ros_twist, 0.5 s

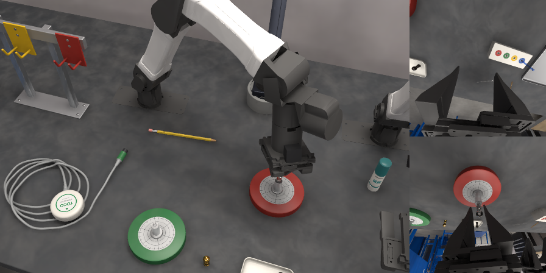R 275 58 78, 31 11 -94, -35 94 -1, 25. L 397 295 111, -3 -3 -100, 0 100 -3, 75. Camera 814 34 827, -62 -15 -77, -22 97 -2

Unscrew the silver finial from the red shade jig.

right_twist: {linear: {x: 0.004, y: 0.015, z: 0.004}, angular: {x: -0.01, y: -0.01, z: -2.12}}
right_gripper: {position: 0.018}
left_twist: {linear: {x: 0.000, y: 0.000, z: 0.000}, angular: {x: 0.00, y: 0.00, z: 0.00}}
left_gripper: {position: 0.075}
